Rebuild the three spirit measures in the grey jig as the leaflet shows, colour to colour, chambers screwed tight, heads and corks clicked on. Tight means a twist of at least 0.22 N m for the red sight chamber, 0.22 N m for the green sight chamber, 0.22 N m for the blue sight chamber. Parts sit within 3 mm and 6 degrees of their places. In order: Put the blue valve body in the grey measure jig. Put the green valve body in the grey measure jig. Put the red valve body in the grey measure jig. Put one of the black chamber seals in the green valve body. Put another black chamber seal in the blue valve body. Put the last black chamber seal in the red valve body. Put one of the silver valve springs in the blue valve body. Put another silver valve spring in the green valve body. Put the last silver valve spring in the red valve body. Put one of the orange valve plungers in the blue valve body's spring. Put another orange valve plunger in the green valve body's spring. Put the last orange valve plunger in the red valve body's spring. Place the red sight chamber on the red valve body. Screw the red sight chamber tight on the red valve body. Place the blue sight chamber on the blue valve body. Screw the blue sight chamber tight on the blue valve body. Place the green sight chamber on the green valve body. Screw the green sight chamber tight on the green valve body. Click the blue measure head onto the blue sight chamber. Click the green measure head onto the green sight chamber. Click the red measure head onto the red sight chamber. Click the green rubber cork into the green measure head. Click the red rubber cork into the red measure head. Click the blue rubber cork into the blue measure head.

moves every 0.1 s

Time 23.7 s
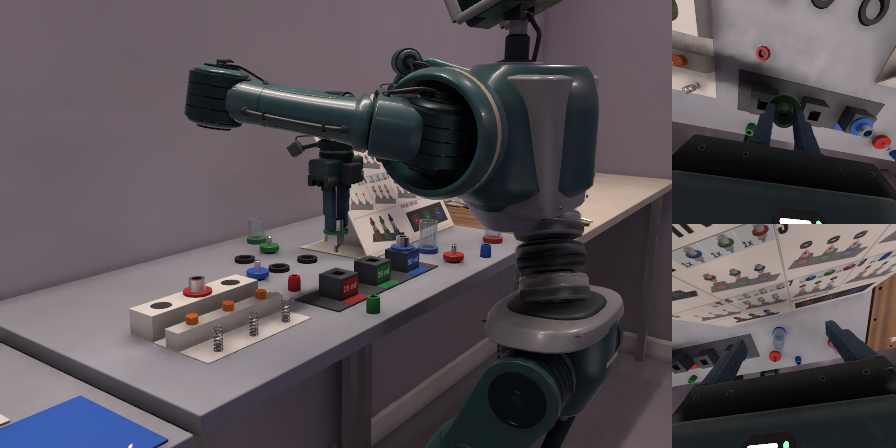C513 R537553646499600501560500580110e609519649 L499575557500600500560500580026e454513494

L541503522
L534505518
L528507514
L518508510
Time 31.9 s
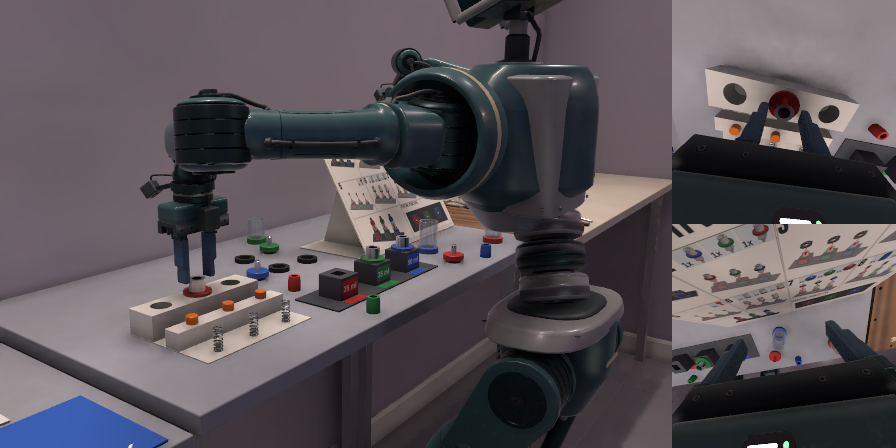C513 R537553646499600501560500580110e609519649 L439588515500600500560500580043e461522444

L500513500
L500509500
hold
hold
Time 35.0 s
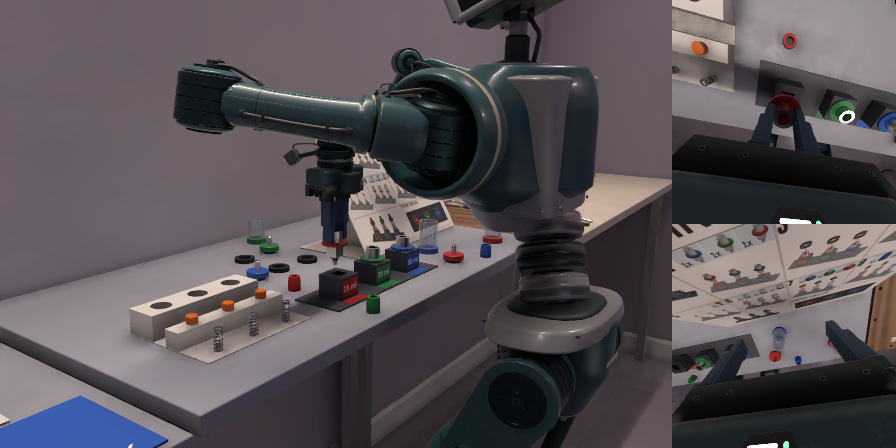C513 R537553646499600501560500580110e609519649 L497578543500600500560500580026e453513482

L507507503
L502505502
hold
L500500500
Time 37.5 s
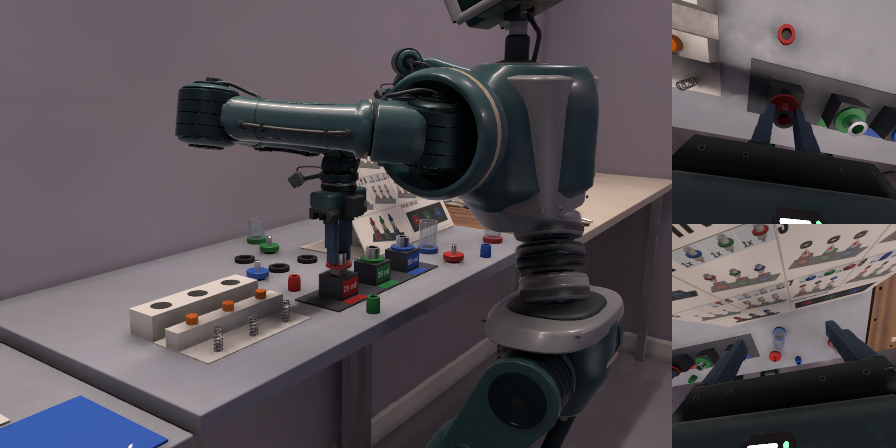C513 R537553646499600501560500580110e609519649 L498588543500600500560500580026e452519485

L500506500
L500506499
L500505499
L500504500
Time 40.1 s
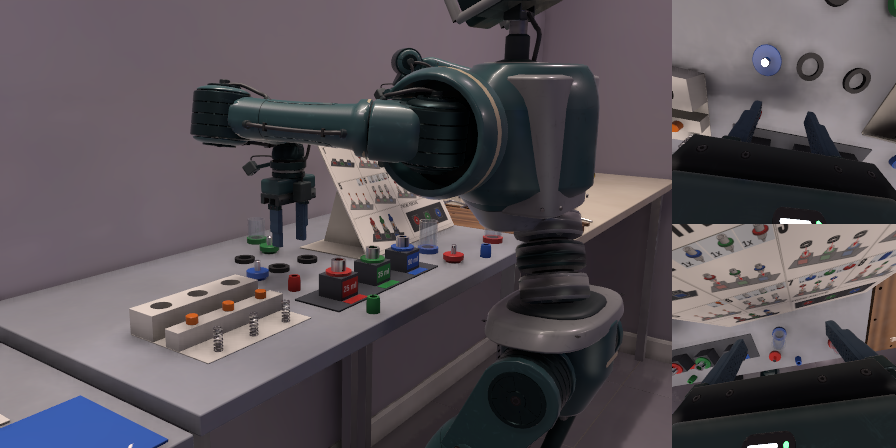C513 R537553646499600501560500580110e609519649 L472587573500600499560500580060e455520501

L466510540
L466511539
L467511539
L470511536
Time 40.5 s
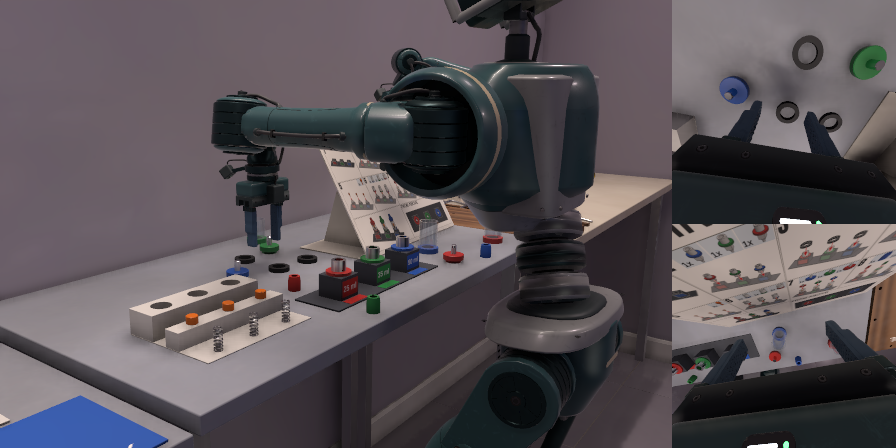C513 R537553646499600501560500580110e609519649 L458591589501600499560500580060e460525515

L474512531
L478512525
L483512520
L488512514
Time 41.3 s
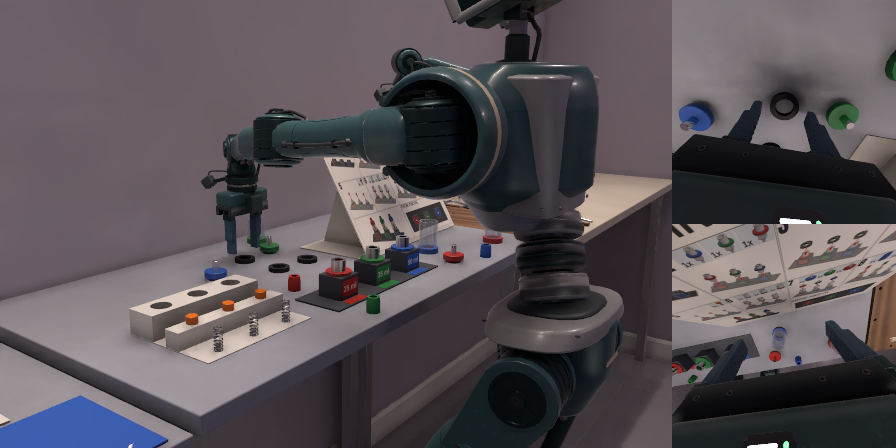C513 R537553646499600501560500580110e609519649 L447599602500600500560500580060e473532532

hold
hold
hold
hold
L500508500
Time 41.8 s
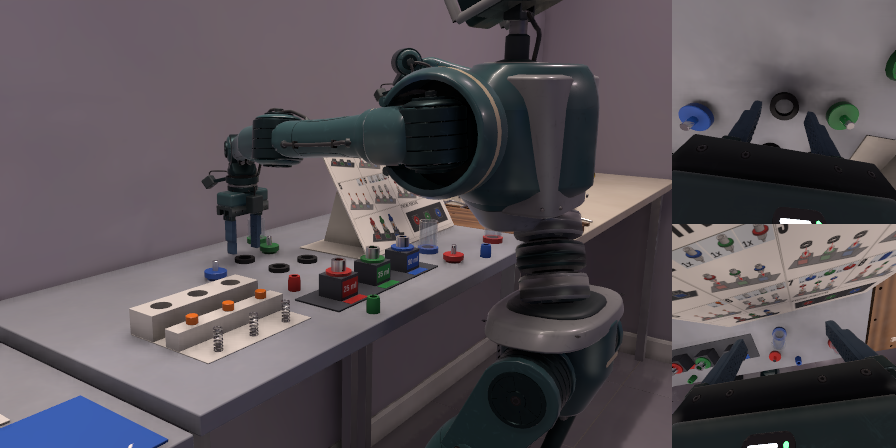C513 R537553646499600501560500580110e609519649 L447599602499600500560501580060e472532532

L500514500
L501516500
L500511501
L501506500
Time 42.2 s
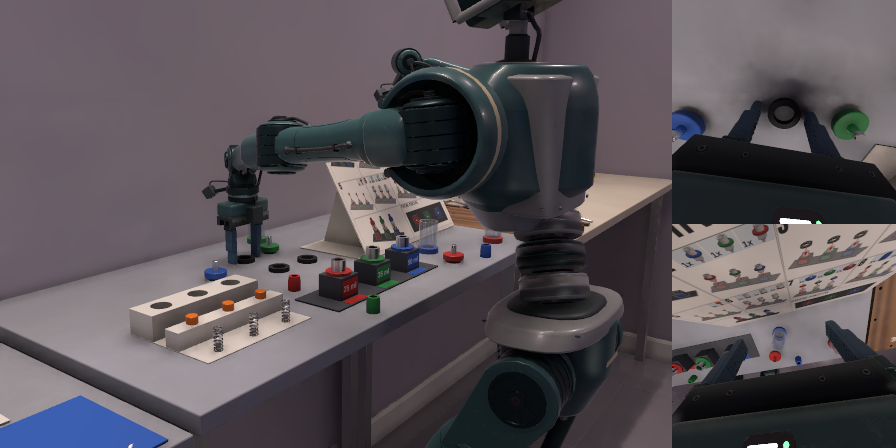C513 R537553646499600501560500580110e609519649 L447605602499600499560501580060e474535533

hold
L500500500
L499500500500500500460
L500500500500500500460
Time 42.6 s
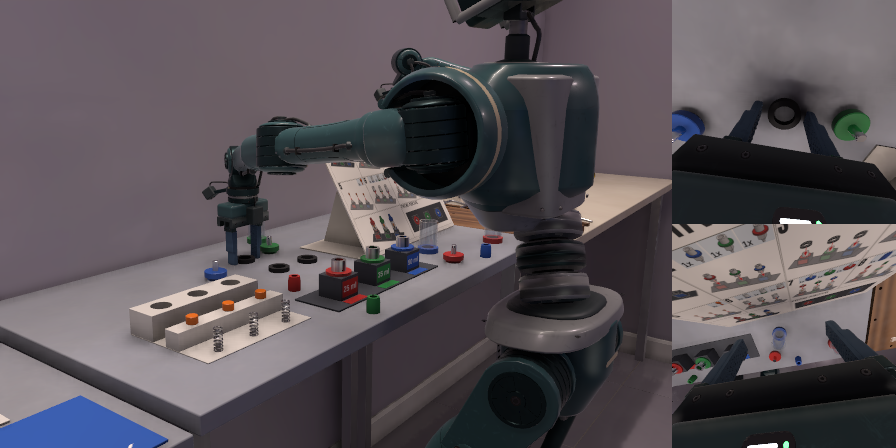C513 R537553646499600501560500580110e609519649 L447605602499600499560501580059e474535533

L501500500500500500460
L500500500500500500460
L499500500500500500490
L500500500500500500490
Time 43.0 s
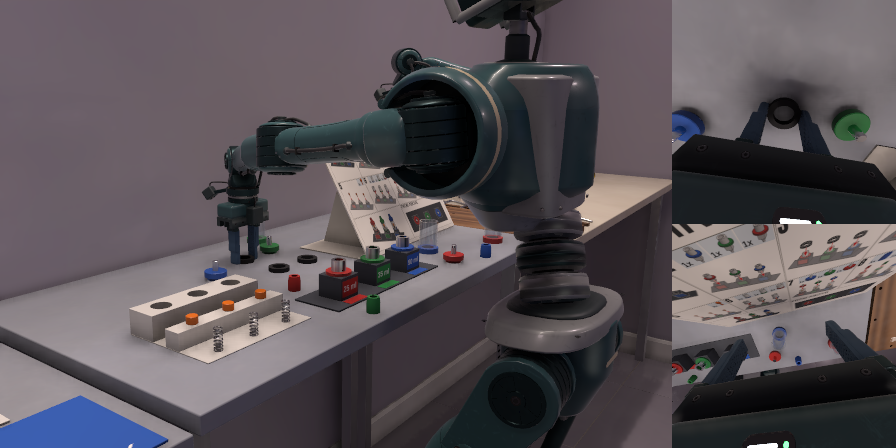C513 R537553646499600501560500580110e609519649 L447605602499600499560501580043e474535533

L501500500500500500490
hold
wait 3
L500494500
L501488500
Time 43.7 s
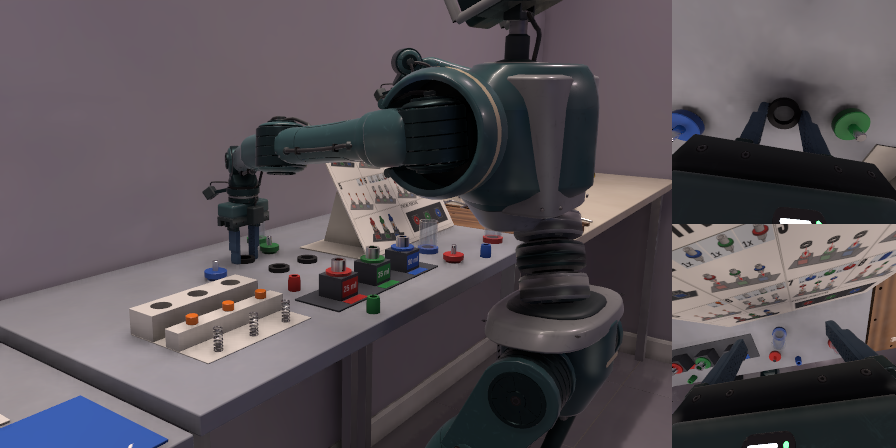C513 R537553646499600501560500580110e609519649 L447604602499600499560501580043e474535533

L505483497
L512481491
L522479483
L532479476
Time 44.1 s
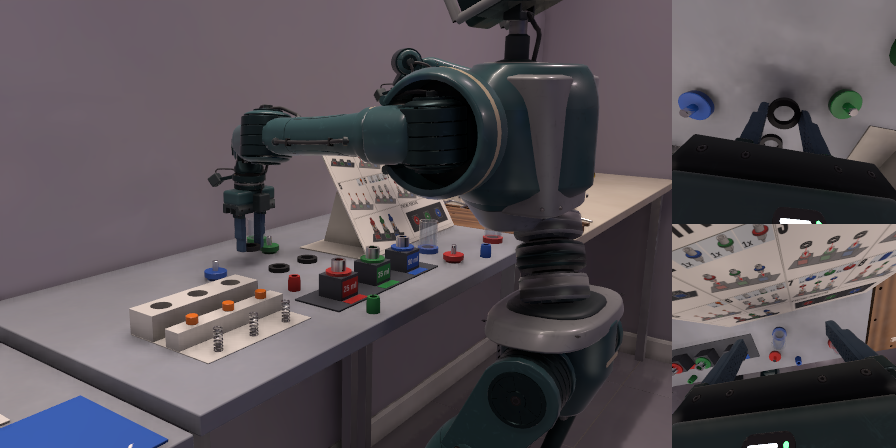C513 R537553646499600501560500580110e609519649 L452596598499600500560501580043e467529526

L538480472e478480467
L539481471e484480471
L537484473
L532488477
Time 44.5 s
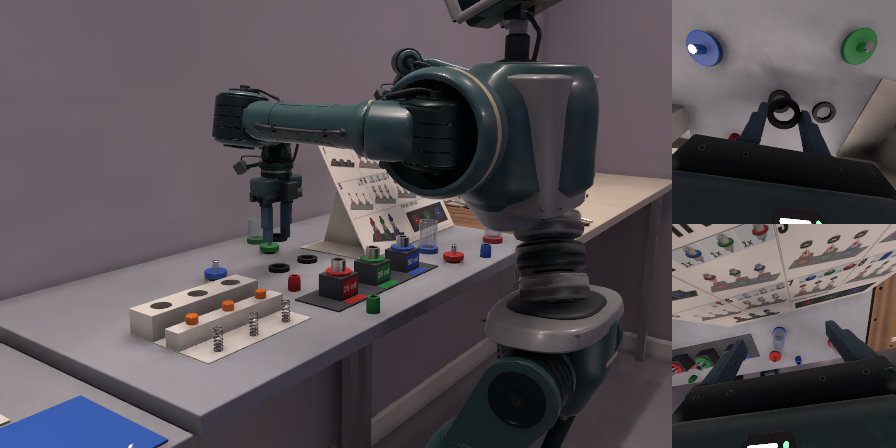C513 R537553646499600501560500580110e609519649 L468589587499600500560500580043e459522513

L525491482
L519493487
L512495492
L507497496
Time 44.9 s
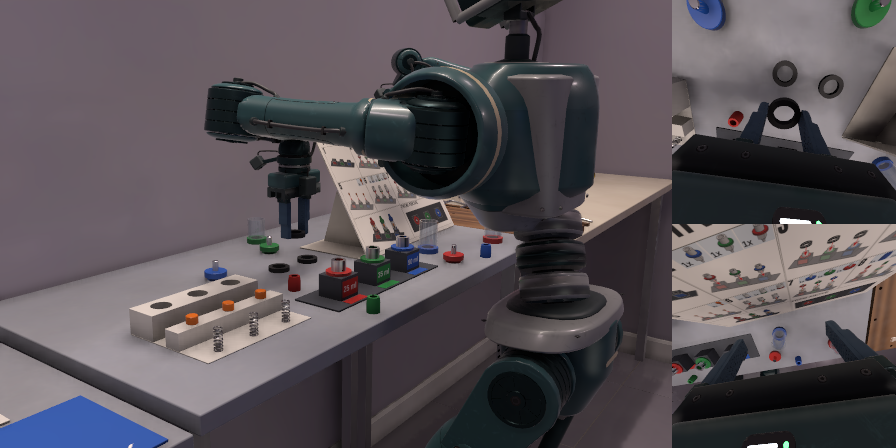C513 R537553646499600501560500580110e609519649 L476585581499600500560501580043e458519509

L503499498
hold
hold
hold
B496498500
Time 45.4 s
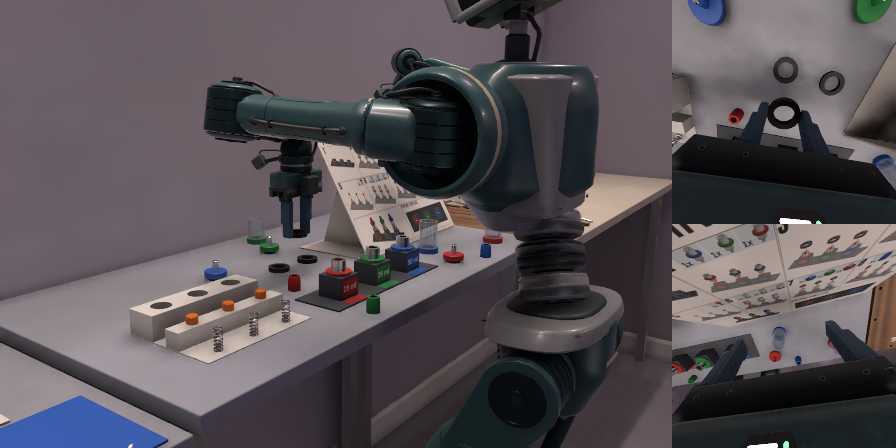C513 R537553646499600501560500580110e609519649 L477585581499600500560500580043e458519509

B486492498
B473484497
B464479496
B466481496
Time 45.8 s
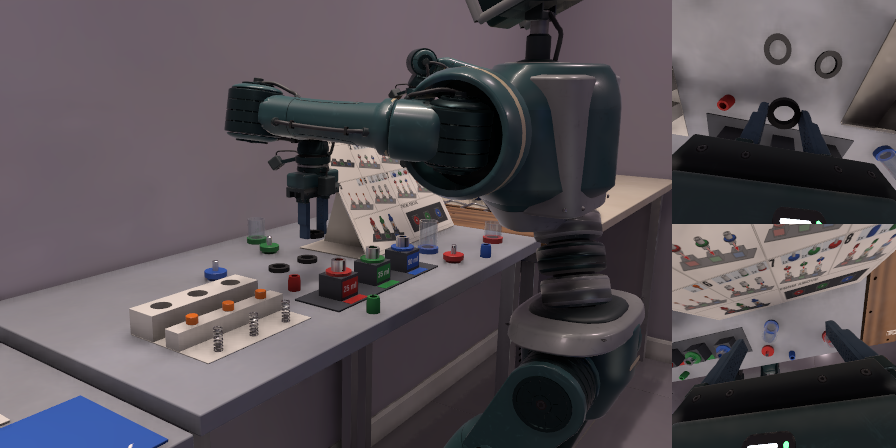C513 R549553645499600501560500580110e621519647 L488585580500600500561500580043e468519509

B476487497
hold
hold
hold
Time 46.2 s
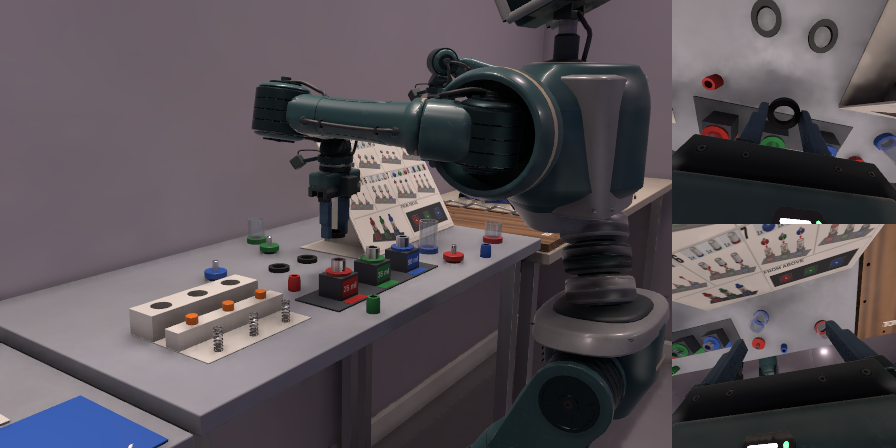C513 R557553644499600501561500579110e629519646 L495585580499600500561501579043e476519508

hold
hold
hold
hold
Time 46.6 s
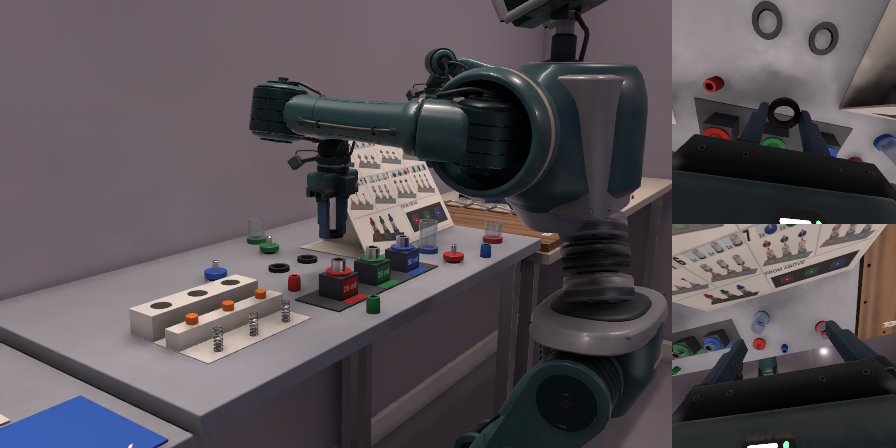C513 R556553644499600501561500579110e628519646 L495585580499600500561500579043e475519508

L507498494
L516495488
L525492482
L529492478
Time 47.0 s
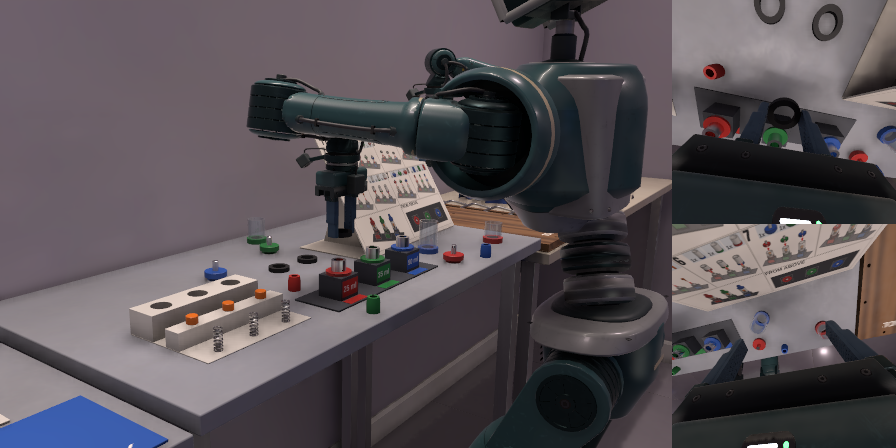C513 R556553644499600501561500579110e628519646 L501583575499600500561500579043e474518506

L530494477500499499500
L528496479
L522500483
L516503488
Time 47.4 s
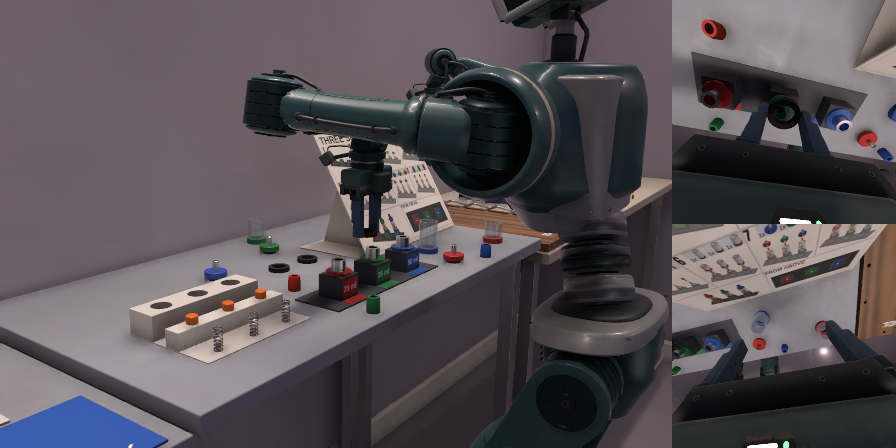C513 R556553644499600501561500579110e628519646 L512582567500600501560500580043e474516503

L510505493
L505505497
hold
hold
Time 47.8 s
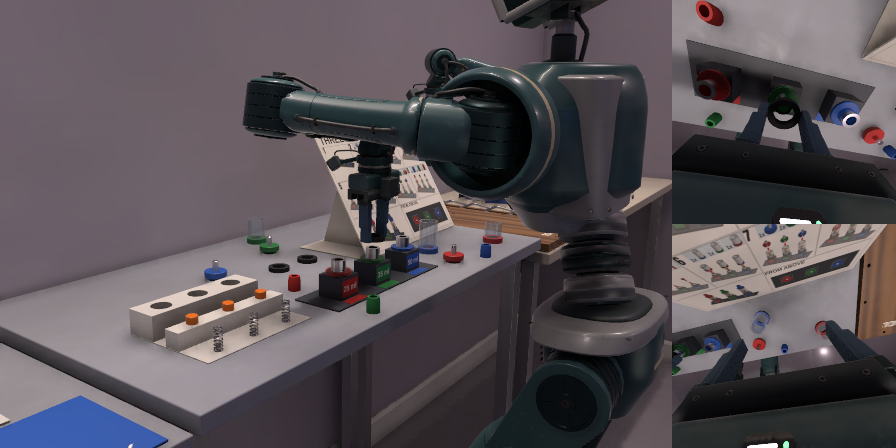C513 R556553644499600501561500579110e628519646 L515583565500600500560500580043e473517503

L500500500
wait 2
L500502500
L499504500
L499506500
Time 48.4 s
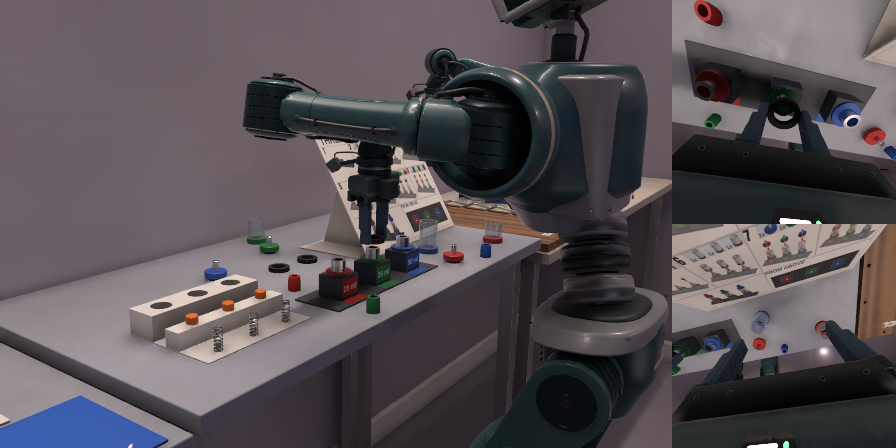C513 R556553644499600501561500579110e628519646 L515584565500600500560500580043e473517503

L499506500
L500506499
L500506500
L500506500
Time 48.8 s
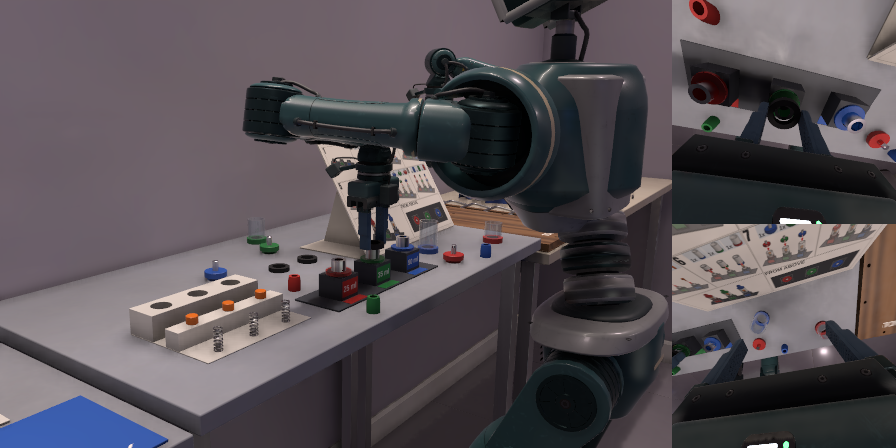C513 R556553644499600501561500579110e628519646 L515587565500600500560500580043e473519503

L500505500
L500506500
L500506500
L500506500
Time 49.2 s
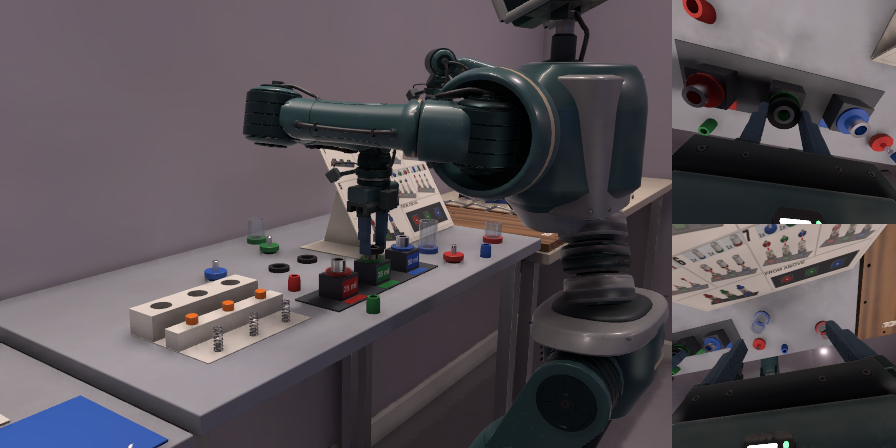C513 R556553644499600501561500579110e628519646 L514589565500600500560500580043e473520504

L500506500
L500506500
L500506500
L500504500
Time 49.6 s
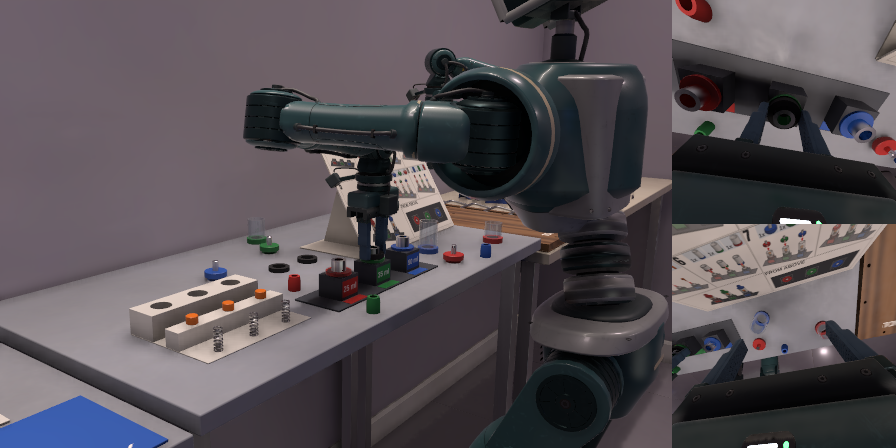C513 R556553644499600501561500579110e628519646 L514592565500600500560500580043e473522504

L500502500
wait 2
L500501500500500500514
L500501500500500500513
hold
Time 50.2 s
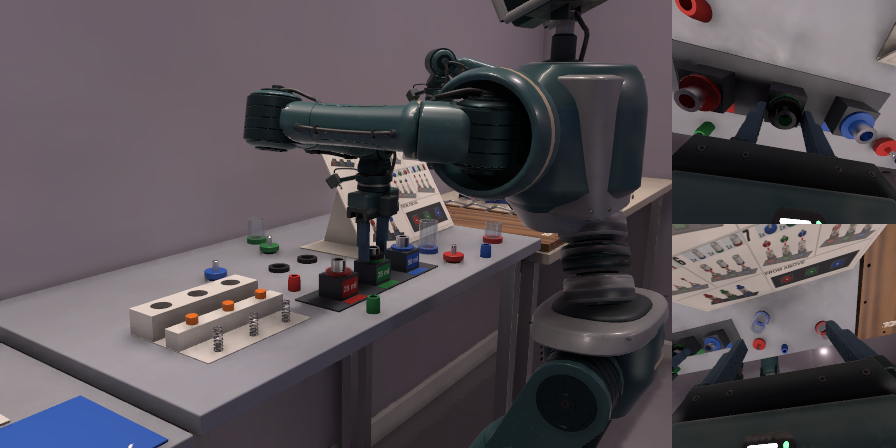C513 R556553644499600501561500579110e628519646 L514592565500600500560500580054e473522504

L500501500
hold
hold
L500492500
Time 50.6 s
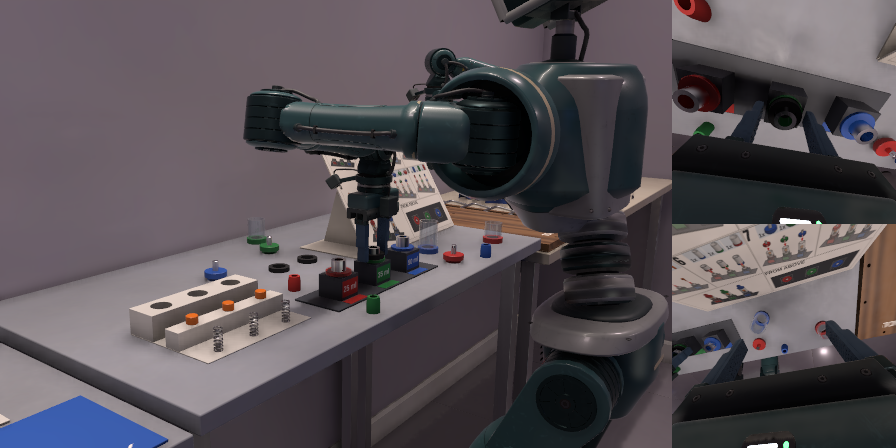C513 R556553644499600501561500579110e628519646 L514592565500600500560500580056e473522504

L500485501500499500504
L498484502500493500500e501487500
L496488502500486500500e501490500
L495491503500482500500
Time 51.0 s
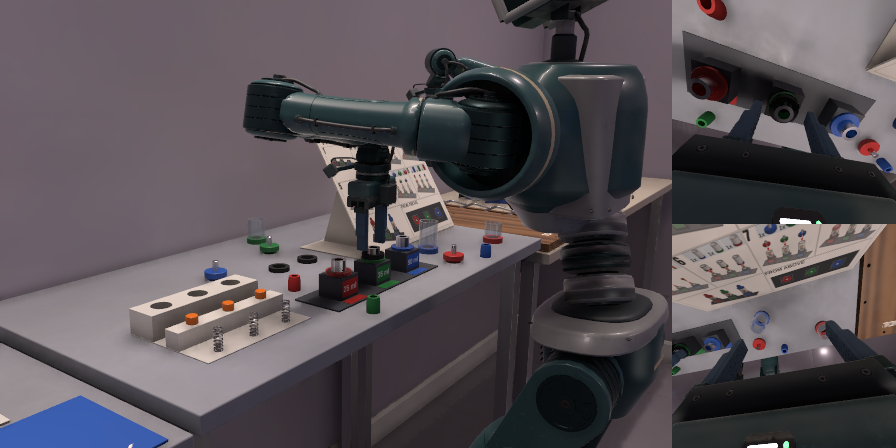C513 R556553644499600501561500579110e628519646 L513586566500600500549500587060e473518504

L494494504500481500500
L494496505500481500500
L493497505500481500500
L493497505500482500500
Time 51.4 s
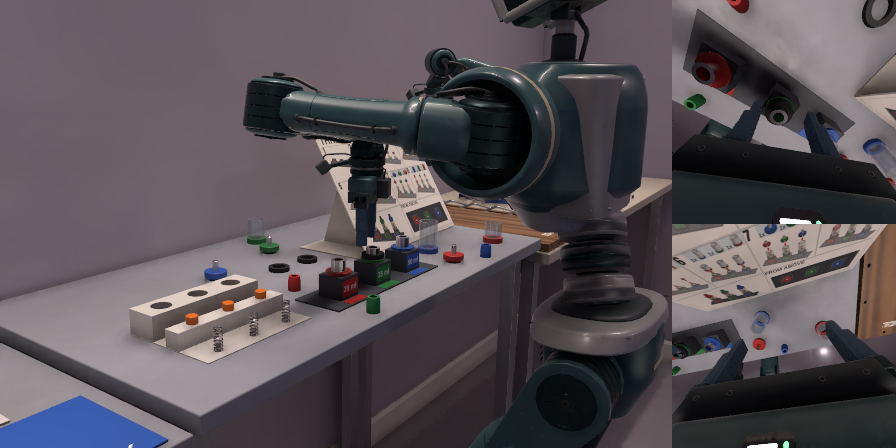C513 R556553644499600501561500579110e628519646 L511584568500600500524500597060e473517504

L493498505500482500500
L493498506500481500500
L493499506500481500500
L492499505500482500500
